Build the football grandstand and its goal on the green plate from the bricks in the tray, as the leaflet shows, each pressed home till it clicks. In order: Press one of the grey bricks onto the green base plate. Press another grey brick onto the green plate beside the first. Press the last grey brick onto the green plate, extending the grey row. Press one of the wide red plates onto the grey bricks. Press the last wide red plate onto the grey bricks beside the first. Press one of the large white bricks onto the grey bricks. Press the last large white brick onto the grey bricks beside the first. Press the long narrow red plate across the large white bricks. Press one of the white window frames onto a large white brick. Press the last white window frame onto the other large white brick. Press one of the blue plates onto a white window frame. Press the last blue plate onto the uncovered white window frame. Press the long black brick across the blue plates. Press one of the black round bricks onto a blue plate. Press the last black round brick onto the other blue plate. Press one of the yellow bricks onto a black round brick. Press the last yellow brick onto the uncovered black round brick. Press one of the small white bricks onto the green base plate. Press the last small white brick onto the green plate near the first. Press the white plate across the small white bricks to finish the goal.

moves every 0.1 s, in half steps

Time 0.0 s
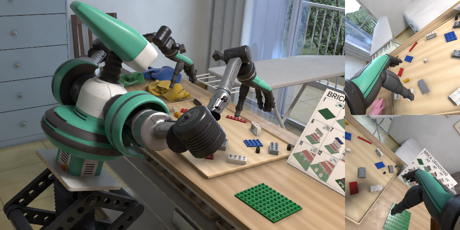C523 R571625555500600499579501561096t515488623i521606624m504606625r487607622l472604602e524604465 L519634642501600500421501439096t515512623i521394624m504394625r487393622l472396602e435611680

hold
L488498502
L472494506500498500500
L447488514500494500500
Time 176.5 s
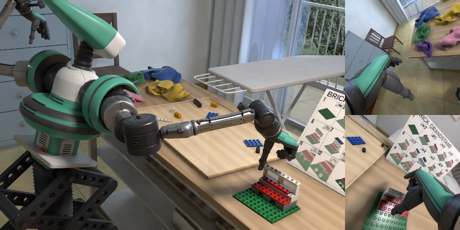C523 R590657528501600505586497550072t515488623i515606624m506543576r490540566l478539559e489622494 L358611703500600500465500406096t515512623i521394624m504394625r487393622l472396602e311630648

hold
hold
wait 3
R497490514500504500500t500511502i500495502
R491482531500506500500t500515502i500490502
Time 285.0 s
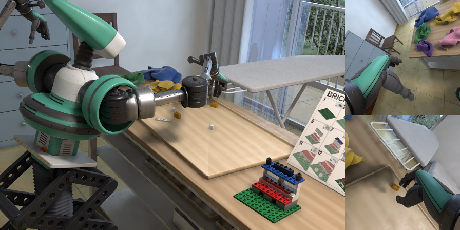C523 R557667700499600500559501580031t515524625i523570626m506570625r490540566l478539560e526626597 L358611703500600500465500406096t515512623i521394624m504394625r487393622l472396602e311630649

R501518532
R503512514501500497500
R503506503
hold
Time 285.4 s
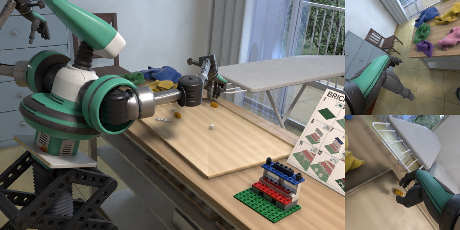C523 R557670705500600500559500581031t515524625i523570626m506570625r490540566l478539560e524628602 L358611703500600500465500406096t515512623i521394624m504394625r487393622l472396602e311630649

hold
hold
R506504500
R511510500
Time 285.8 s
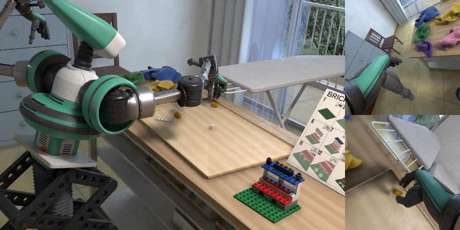C523 R558671705500600500559500581031t515524625i523570626m506570625r490540566l478539560e524628602 L358611703500600500465500406096t515512623i521394624m504394625r487393622l472396602e311630649

R509518501
R503522501
R502524499
R501520497e502502495
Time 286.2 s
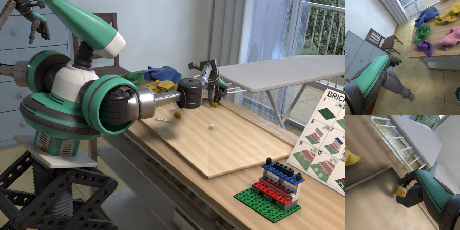C523 R558676705500600500559500581031t515524625i523570626m506570625r490540566l478539560e523630602 L358611703500600500465500406096t515512623i521394624m504394625r487393622l472396602e311630649

R499518498
R500512500
hold
hold
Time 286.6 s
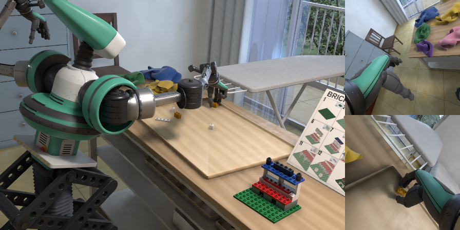C523 R559678705500600500559500581031t515524625i523570626m506570625r490540566l478539560e524630602 L358611703500600500465500406096t515512623i521394624m504394625r487393622l472396602e311630649

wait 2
Rt500504500i500497500m500498500
Rt500506500i500494500m500495500
hold
Rt500505500i500494500m500495500
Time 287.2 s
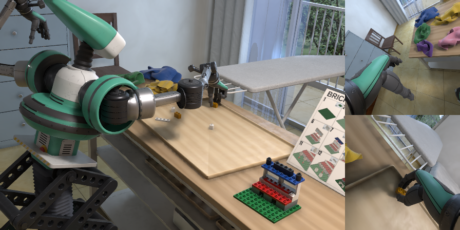C523 R559678705500600500559500581021t515529625i523564626m506566625r490540566l478539560e524630602 L358611703500600500465500406096t515512623i521394624m504394625r487393622l472396602e311630649

Rt500504500i500494500m500495500
Rt500504500i500494500m500495500
Rt500505500i500494500m500495500
Rt500500499i500499500m500495500
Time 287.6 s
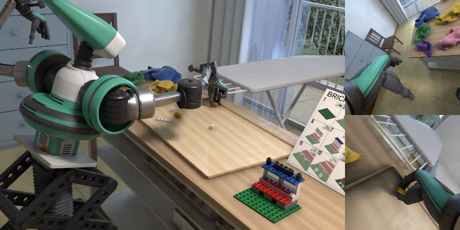C523 R559678705500600500559500581013t515532625i524559626m506560626r490540566l478539560e524630602 L358611703500600500465500406096t515512623i521394624m504394625r487393622l472396602e311630649

Rt500504499i500497499m500499500
Rt501511497i499494498m500497498r500500498l500500498
Rt502517495i499492497m500495497r500500497l501500497
Rt502518495i498491497m499494497r500500497
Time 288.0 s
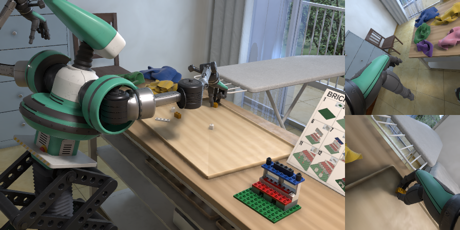C523 R559678705500600500559500581011t515533624i524558626m507560625r490540564l479539558e524630602 L358611703500600500465500406096t515512623i521394624m504394625r487393622l472396602e311630649

Rm499493497r500500497l501501497
Ri498491497r500500497
Rr500500497l500500498
R500496500r500500497l500500498
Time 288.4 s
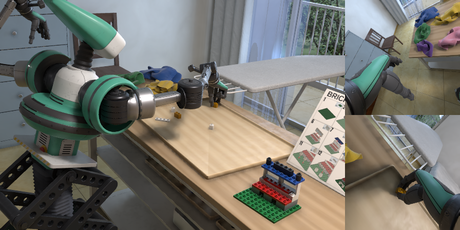C523 R558678705500600500559500581011t515533625i524558626m506560625r490540561l479540555e524630602 L358611703500600500465500406096t515512623i521394624m504394625r487393622l472396602e311630649

R500492500
R500484500r500501497l500501498
R499478498
R497472499
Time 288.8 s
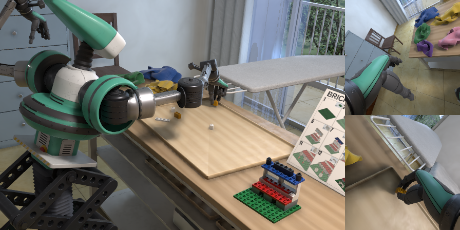C523 R558675705500600500559500581011t515533625i524558626m506560625r490541558l479541553e524629602 L358611703500600500465500406096t515512623i521394624m504394625r487393622l472396602e311630649

R500470500t502516494i498490496r499501498l500501498
R500476500
R500484500
R500490500r500502499
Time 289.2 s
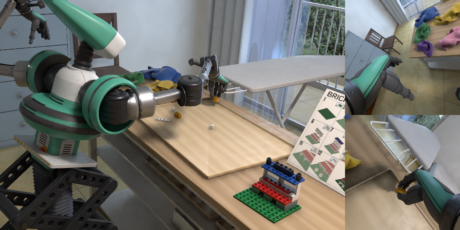C523 R558670705500600500559500581011t514533624i523558626m506560625r490542556l478542551e523627602 L358611703500600500465500406096t515512623i521394624m504394625r487393622l472396602e311630649

hold
hold
hold
R505488485
R514476469500502500500
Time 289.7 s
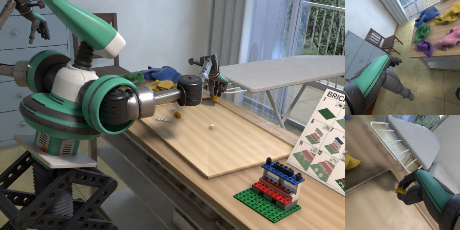C523 R559669704500600500559500581011t514533624i523558626m506560625r490543556l478542551e524627601 L358611703500600500465500406096t515512623i521394624m504394625r487393622l472396602e311630649

R525468443500504500500
R532470421500504500500e537486424
R537472406500504500500e538486408
R540474397500504500500e532490406
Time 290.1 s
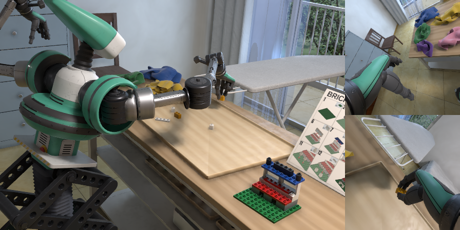C523 R565663689501600500561499579011t514533624i523558626m506560625r490543556l478542551e531624587 L358611703500600500465500406096t515512623i521394624m504394625r487393622l472396602e311630649

R540476392499506503500e525496404
R540478392499506503500e517498406
R538482393498504501500e511502406
R538478393500504500500e505500408
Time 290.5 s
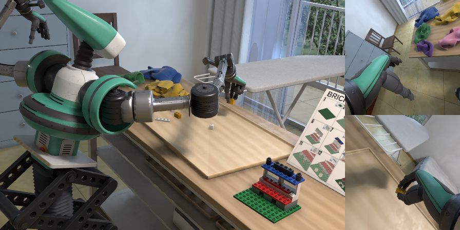C523 R573659667501600500564499577011t514533624i523558626m506560625r490543556l478542551e535624567 L358611703500600500465500406096t515512623i521394624m504394625r487393622l472396602e311630649

R535482390500506500500e500502410
R535482390498506501500e493502415
R535484390498504501500e487500417
R533486391498504501500e484504420
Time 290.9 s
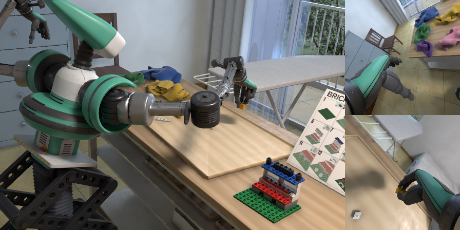C523 R580655644501600500567499574011t514533624i523558626m506560625r490543556l478542551e534624548 L358611703500600500465500406096t515512623i521394624m504394625r487393622l472396602e311630648

R533486391501506502500
R531486392501506502500
R530484390500506500500
R528486389498504501500
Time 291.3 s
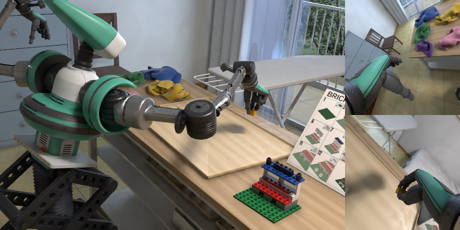C523 R587652621501600501570499571011t514533624i523558626m506560625r490543556l478542551e529626532 L358611703500600500465500406096t515512623i521394624m504394625r487393622l472396602e311630649

R526486389498504501500
R526488389498506501500
R526488389500506500500
R525488387500506500500
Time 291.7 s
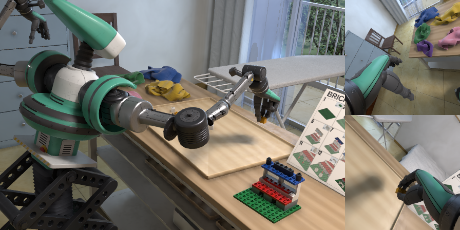C523 R592650598501600501573499568011t514533624i523558626m506560625r490543556l478542551e522628520 L358611703500600500465500406096t515512623i521394624m504394625r487393622l472396602e311630649

R523488388
R521490387500504500500
R521492387500506500500
R519492388498506501500
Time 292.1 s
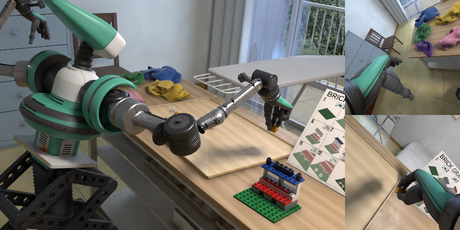C523 R597648574501600501575499566011t514533624i523558626m506560625r490543556l478542551e515629511 L358611703500600500465500406096t515512623i521394624m504394625r487393622l472396602e311630649

R517492388498506501500
R516492387500506500500e481510477
R516494387500506500500t503516495m500492496
R516494387
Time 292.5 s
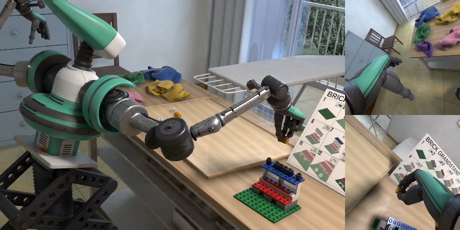C523 R600646550501600501578499563011t514533624i523558626m506560625r490543556l478542551e510631507 L358611703500600500465500406096t515512623i521394624m504394625r487393622l472396602e311630649

R514496387500504500500
R512498386500506500500
R510500391499506498500
R510504398497506499500
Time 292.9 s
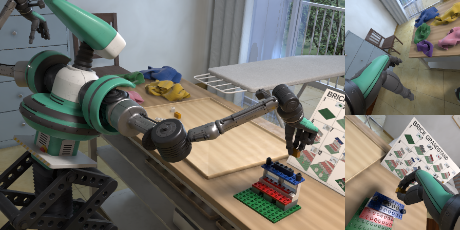C523 R603646527501600501580498560011t515533624i523558626m506559625r490543556l478542551e508631505 L358611703500600500465500406096t515512623i521394624m504394625r487393622l472396602e311630649

R507508414
R505512434500502500500
R503512458500502500500
R501512476
